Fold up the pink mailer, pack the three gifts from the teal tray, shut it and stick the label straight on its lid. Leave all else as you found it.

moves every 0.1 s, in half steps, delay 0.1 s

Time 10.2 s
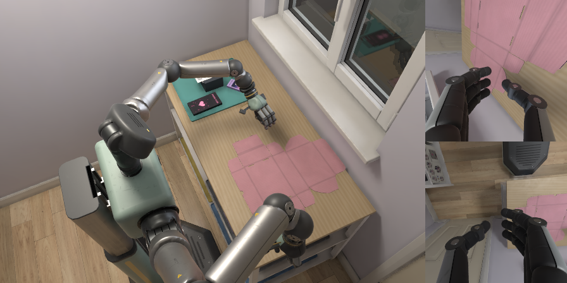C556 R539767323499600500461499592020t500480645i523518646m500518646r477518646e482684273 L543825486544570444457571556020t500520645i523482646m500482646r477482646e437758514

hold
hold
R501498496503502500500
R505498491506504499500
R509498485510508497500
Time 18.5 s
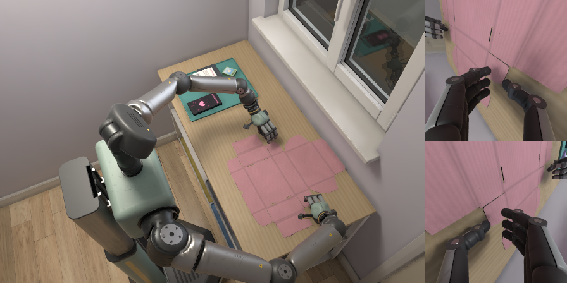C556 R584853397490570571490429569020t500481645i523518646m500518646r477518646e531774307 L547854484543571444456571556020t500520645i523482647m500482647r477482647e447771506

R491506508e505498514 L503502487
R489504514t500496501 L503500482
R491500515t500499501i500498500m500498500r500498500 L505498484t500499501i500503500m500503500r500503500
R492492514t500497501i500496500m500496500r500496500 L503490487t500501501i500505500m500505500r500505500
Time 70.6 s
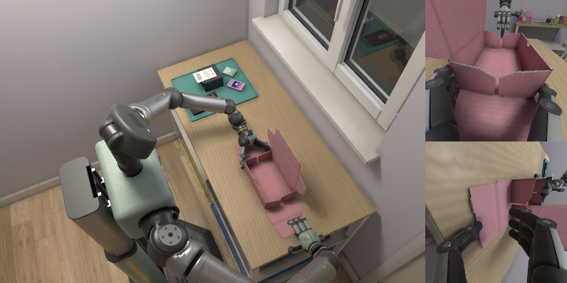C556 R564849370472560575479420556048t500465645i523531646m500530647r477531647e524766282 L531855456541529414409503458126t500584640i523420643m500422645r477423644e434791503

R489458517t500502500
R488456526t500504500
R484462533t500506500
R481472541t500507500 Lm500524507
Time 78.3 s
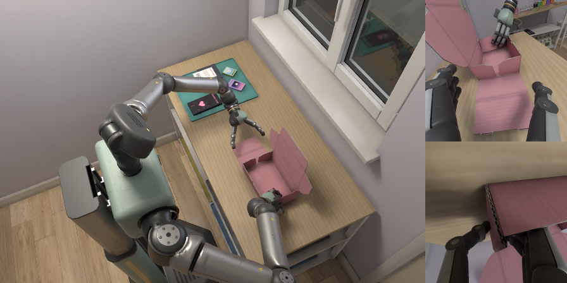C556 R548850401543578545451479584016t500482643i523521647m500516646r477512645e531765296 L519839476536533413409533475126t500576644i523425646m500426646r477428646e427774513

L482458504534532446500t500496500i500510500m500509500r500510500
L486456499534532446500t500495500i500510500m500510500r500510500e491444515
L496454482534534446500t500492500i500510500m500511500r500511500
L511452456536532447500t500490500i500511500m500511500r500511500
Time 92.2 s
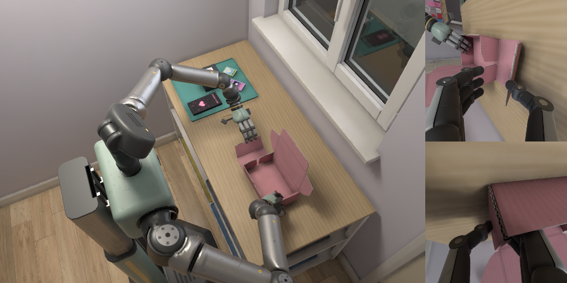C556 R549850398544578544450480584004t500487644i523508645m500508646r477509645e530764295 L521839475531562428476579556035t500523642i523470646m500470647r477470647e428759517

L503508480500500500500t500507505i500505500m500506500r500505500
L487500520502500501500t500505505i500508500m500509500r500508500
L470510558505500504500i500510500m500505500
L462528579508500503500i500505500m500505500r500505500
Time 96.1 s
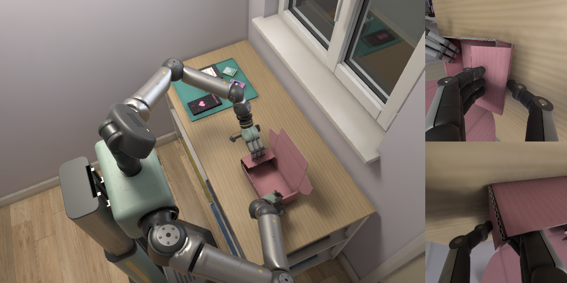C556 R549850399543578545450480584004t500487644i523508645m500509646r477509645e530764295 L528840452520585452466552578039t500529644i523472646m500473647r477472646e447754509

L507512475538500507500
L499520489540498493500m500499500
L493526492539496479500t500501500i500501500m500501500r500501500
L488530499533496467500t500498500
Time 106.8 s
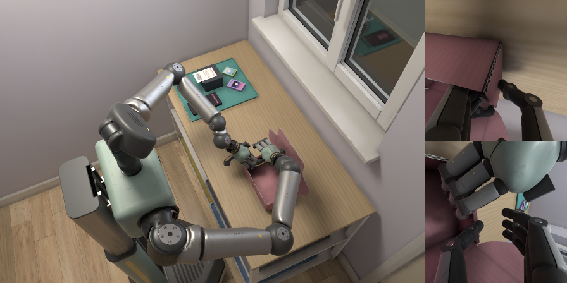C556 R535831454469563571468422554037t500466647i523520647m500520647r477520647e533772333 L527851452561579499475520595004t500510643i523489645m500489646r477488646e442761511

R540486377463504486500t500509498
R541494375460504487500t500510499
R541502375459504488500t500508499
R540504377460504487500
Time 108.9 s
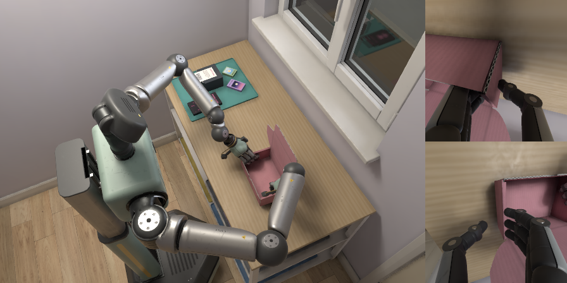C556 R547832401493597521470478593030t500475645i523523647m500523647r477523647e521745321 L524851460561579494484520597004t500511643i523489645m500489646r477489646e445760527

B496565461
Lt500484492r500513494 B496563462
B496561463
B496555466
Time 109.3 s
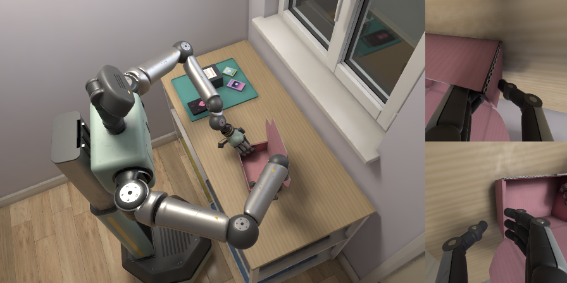C556 R537832410495597522481478596030t500475645i523523647m500523647r477523647e502745333 L521851472560579487495520598004t500511643i523489645m500489646r477489646e451760547

B496547471
B496538477
B497527483
B498516490
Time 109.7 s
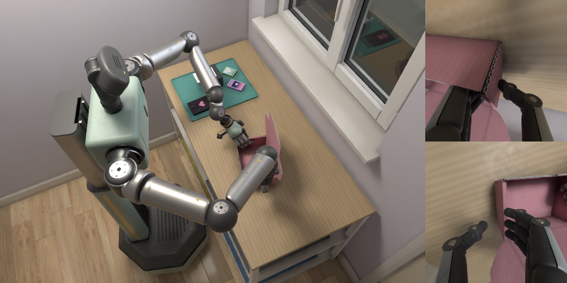C556 R530832418498598522491478597030t500475645i523523647m500523647r477523647e487745346 L520851482558579481504520598004t500511643i523489646m500489646r477489646e458760563

hold
hold
L499498497t500487494i500509497m500509497r500511495 B500500500
Lt500494498i500504499m500504499r500505498
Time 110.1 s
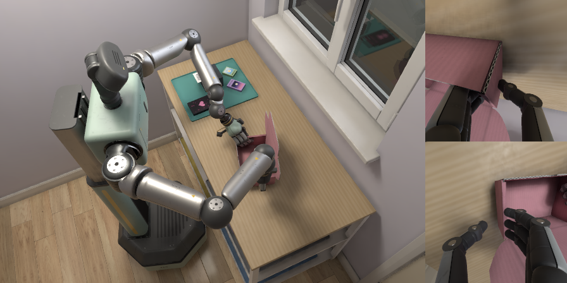C556 R529832419498597522492478597030t500475645i523523647m500523647r477523647e486745346 L520851482558579481505520598004t500511643i523489645m500489646r477489646e458760564

Lt500500499i500499500m500499500r500499500
Lt500501500
Li500499500m500499500
Lt500501500i500499500r500500499
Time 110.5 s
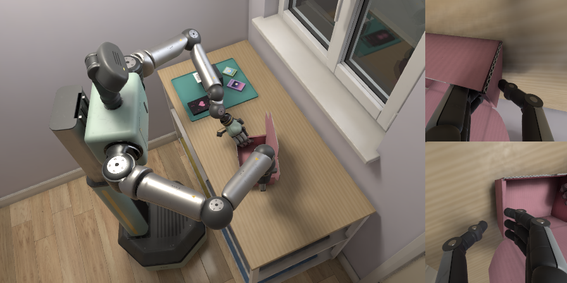C556 R529832419498597522492478597030t500475645i523523647m500523647r477523647e486745347 L520851482558579481505520598007t500512643i523488646m500487647r477487646e458760564

Lt500502500i500498500m500498500r500498500
Lt500507501i500493500m500492500r500493500
Lt500511501i500491500m500491499r500492500
Lt500508501i500491500m500494499r500494500
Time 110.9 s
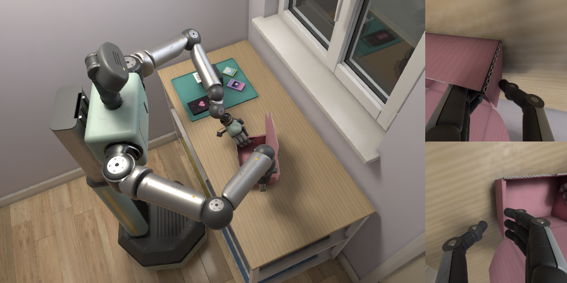C556 R529832419498597522492478597030t500475645i523523647m500523647r477523647e486745347 L520851482558579481506520598012t500514643i523485646m500485647r477485646e458760565

Lt500505501i500496500m500497500
hold
R499496497t500502500i500499500m500498500r500499500 L498496499t500503501i500499501m500498501r500498501
R500470477m500499500 L497468497499490508500t500506500i500495500m500495500r500494500
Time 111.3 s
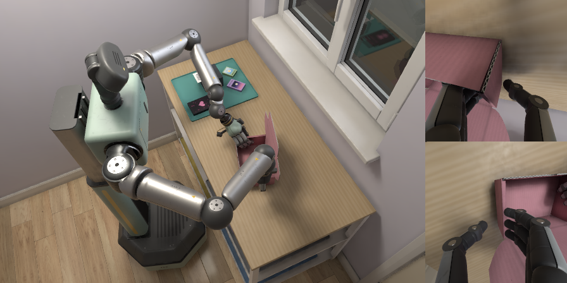C556 R529832419498597522492478597030t500475645i523523647m500522647r477523647e486745347 L520851482558579481506520598026t500522645i523478646m500479646r477479646e458760565

R504436448t500505498i500497499m500497499r500498499e481446470 L496430499499482521500t500509500i500492500m500492500r500491500
R505416432498500499500t500501500i500499500m500498500r500499500e474418467 L495402507500488536500t500511500i500489500m500489500r500489500
R504414429m500499500e470422470 L490394522501502551500t500512500i500488500m500488500r500488500
R501444456t500505499i500498500m500497500r500498500e482456485 L470420549505522546500t500513500i500488500m500488500r500488500
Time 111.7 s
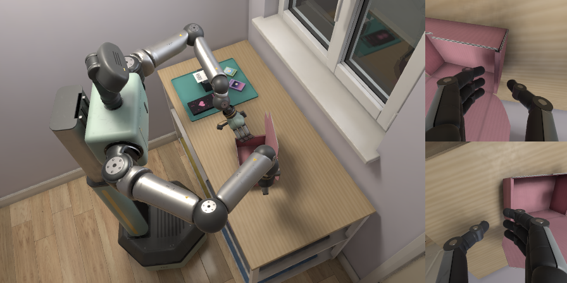C556 R531819408498598522491478597025t500478644i523521646m500520647r477522646e482735341 L519836483543589484495521598043t500531645i523470646m500470647r477470646e462752562

R499478485t500500501i500499500m500499500r500500501 L448458575508538531500t500513500i500488500m500488500r500488500
Rt500501500r500499500 L430490594512548519500t500513500i500488500m500488500r500488500
Rt500504499i500497499m500497499r500497499 L421506601513552511500t500513500i500488500m500488500r500488500
Rt500501500i500499500m500501500r500498500 L419512601514554507500t500513500i500488500m500488500r500488500
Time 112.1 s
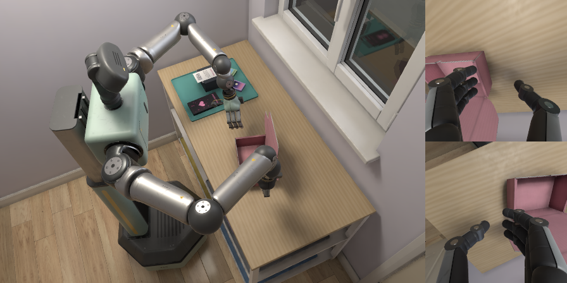C556 R531814404498598521491479597022t500479645i523520647m500519647r477521647e479729338 L507829500518597482519515597071t500545645i523456647m500456647r477456647e454742569

Rm500501500 L418514598515556505500t500513500i500488500m500488500r500488500e426496548
Rm500501500 L419514596515556505500t500513500i500488500m500488500r500488500e425496543
L418514598515556505500t500514500i500488500m500488500r500488500e423504538
Rt500499500 L418514598515554505500i500489500m500488500r500489500e423506532
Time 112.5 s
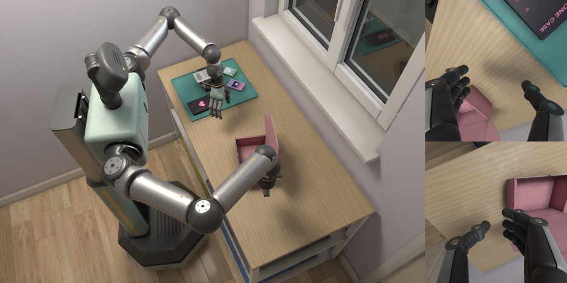C556 R531814404498598521491479597021t500480645i523519646m500519646r477519647e480729338 L489832522507599487557507582099t500559645i523441647m500442647r477441647e436742581

L421512597515554505500t500513500i500489500m500491500r500488500
L421512597515556505500t500511500i500492500m500488499
L422514593515554505500t500511498i500489497m500488497r500489497
L446508561511536504500t500512495i500488495m500488495r500489495
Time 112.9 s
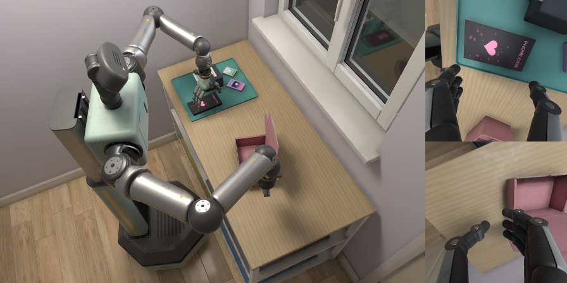C556 R531814404498598521491479597022t500479645i523519646m500519646r477519647e480729338 L469836546499600496588503548126t500574645i523427646m500425646r477427646e413745589

L477502524t500514493i500487493m500489493r500487493
R501500498 Lt500515491i500487492m500488492r500487492
Lt500514490i500488491m500488491r500488491
Lt500513489i500487491m500487491r500487491
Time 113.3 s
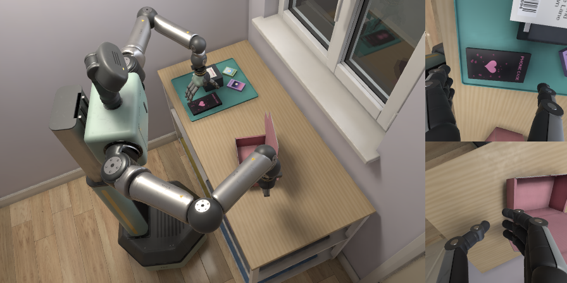C556 R531814404498598521492479597022t500479645i523519646m500519646r477519647e480729338 L466836549498600499590502543126t500587639i523414639m500414639r477414639e410746589

Lt500513488i500487491m500487491r500487491
Lt500511490i500489493m500489493r500489493
R496498499
R496498499
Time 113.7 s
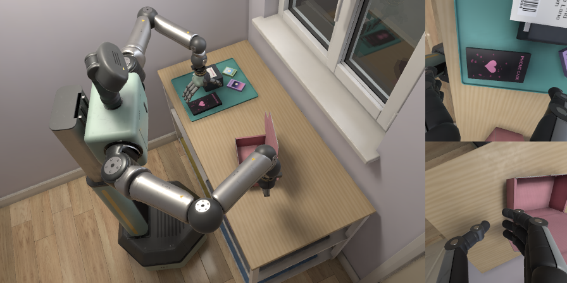C556 R531814404498598521491479597022t500479645i523519646m500519646r477519647e480729338 L466836549498600499590502543126t500599627i523400630m500401630r477400630e410746589

hold
hold
L497532501501502498500
L496564501
L496572501500502500500
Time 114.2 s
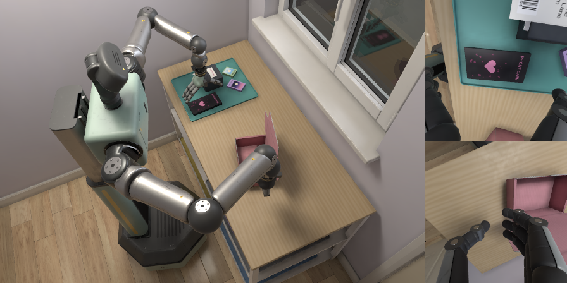C556 R531814404498598521491479597022t500479645i523519646m500519646r477519647e480729338 L466839549498600499591502542126t500602625i523398628m500399629r477398629e410746589

L497562501
L496556499
L498548499t500499501i500502501m500502501r500502501
L498536499t500496505i500506504m500506504r500506504
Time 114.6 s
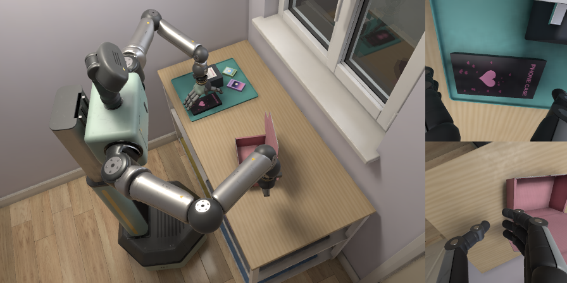C556 R531814404498598521491479597022t500479645i523519646m500519646r477519647e480729338 L466853550498600499591502541126t500602625i523398628m500399629r477398629e414749588

L499524497i500506504
L499510497t500495504r500504502e511494500
Lm500502501r500502501e507496498
Lt500498502
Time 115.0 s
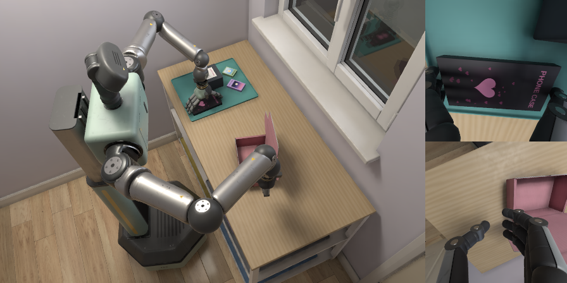C556 R531814404498598521491479597022t500479645i523519646m500519646r477519647e480729338 L466860550498600499591502541126t500599629i523403632m500403632r477404633e416750588

Lt500499502i500501501r500502501
Lt500495504i500505503m500504502r500505503
Lt500493506i500509506m500507505r500508506
Lt500497502i500512507m500510507r500501500
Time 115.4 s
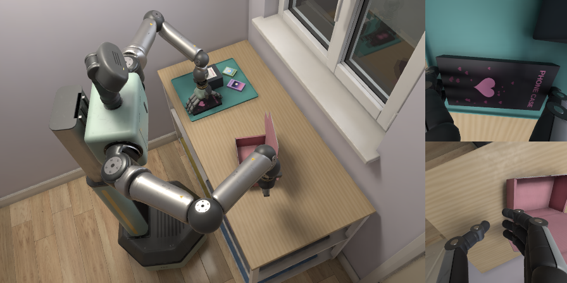C556 R531814404498598521491479597022t500479645i523519646m500519646r477519647e480729338 L466859550498600499591502541126t500597631i523404633m500406634r477406634e416750588

Lt500497502i500498498m500501500
Lt500493504i500497498r500501501
Lt500489506i500499499m500502500r500504502
Lt500489507i500503503m500504503r500505504
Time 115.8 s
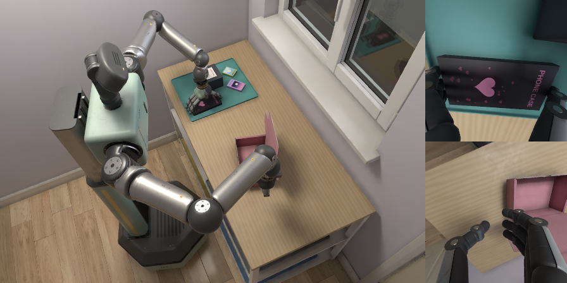C556 R531814404498598521491479597022t500479645i523519646m500519646r477519647e480729338 L466859550498600499591502541126t500595632i523406634m500407634r477407634e416750588

Lt500491506i500504503m500505503r500507504
L496492499
L496482499
L498462499i500503501m500505503
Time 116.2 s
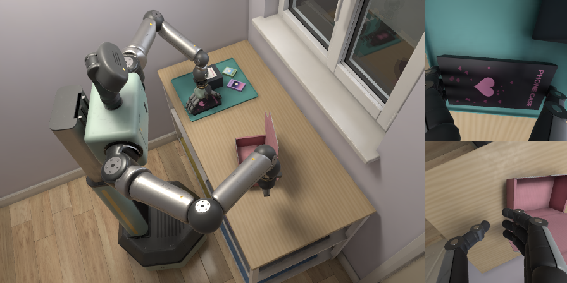C556 R531814404498598521491479597022t500479645i523519646m500519646r477519647e480729338 L466858550498600499591502541126t500593633i523406635m500408634r477408635e416750588

L498448499
L500462500
hold
L499498497
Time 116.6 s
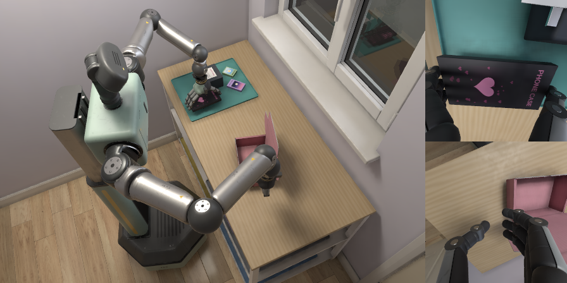C556 R531814404498598521491479597022t500479645i523519646m500519646r477519647e480729338 L466851550499600499591502542126t500593633i523407634m500408634r477408635e412748589

hold
L498490499500498500500
L499448497500482500500t500493504m500505503
L505408491500466500500
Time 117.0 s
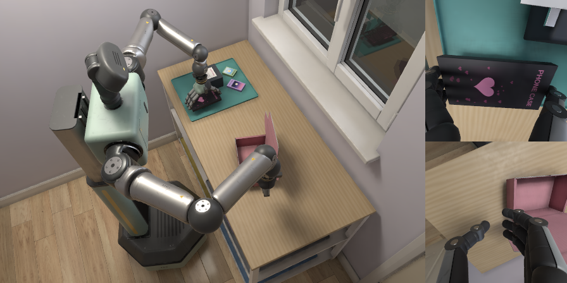C556 R531814404498598521491479597022t500479645i523519646m500519646r477519647e480729338 L466849550498600499590502544126t500593633i523407634m500408634r477408635e412748589

R497498497 L525414471500458500500
L546444448502458501500e573472486
L568472429501458503500e609462473
L583488417499458502500e626460456
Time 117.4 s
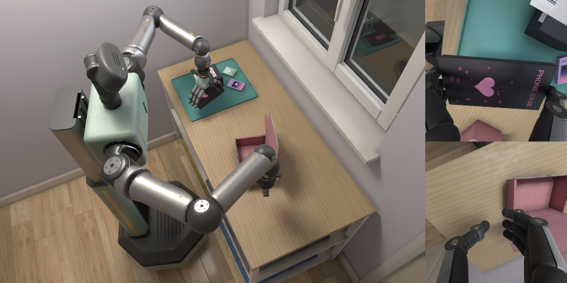C556 R531814404498598521491479597022t500479645i523519646m500519646r477519647e480729338 L473834542499600499572501569126t500593633i523407634m500408635r477408635e418744588

L584496413500458500500e624456444
L582496413500456500500e617468435
L582494413500456500500e608484428
L583496411498458499500e600490423
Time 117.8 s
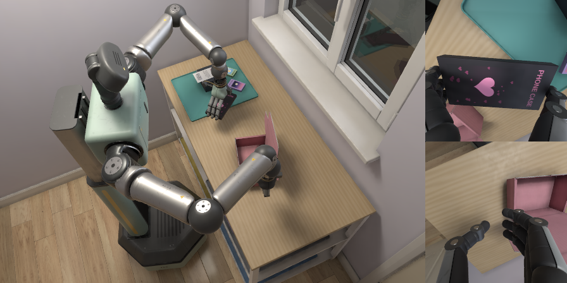C556 R531814404498598521491479597022t500479645i523519646m500519646r477519647e480729338 L493833523498600499546502589126t500593633i523407634m500408635r477408635e444735576

L583496411499458497500e593484412
L581496410501458498500e583484411
L570498404501464498500e575498408
L556502397500472500500e567508409
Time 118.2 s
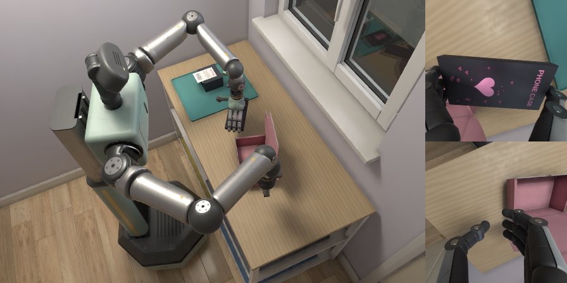C556 R531814404498598521491479597022t500479645i523519646m500519646r477519647e479729338 L511833504499600499516501599126t500593633i523407634m500408635r477408635e464732558

L539506391498480499500t500494504i500502502m500506504
L530510386499486497500
L525510384501486498500
L525510384500486500500e540514389
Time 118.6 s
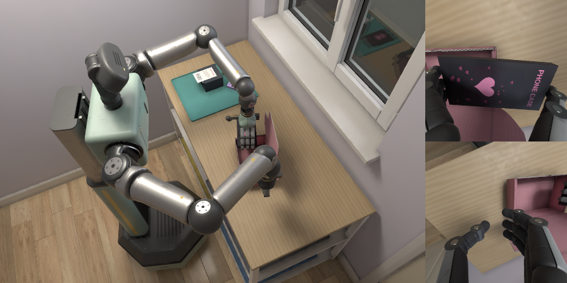C556 R531814404498598521491479597022t500479645i523519646m500519646r477519647e479729338 L520835479499600499502501600126t500593633i523407635m500408635r477408635e478735537

L525512382498488499500e531498377
L525510390499488497500e521502387
L513504433e510506429
L501500479e503506473
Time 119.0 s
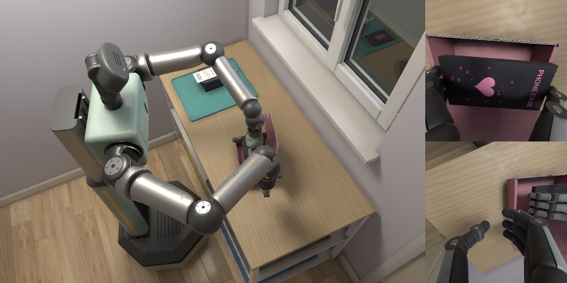C556 R531814403498598521491479597022t500479645i523519646m500519646r477519647e479729338 L526837455500600499492501600126t500593633i523407635m500408635r477408635e484736513

hold
hold
hold
hold
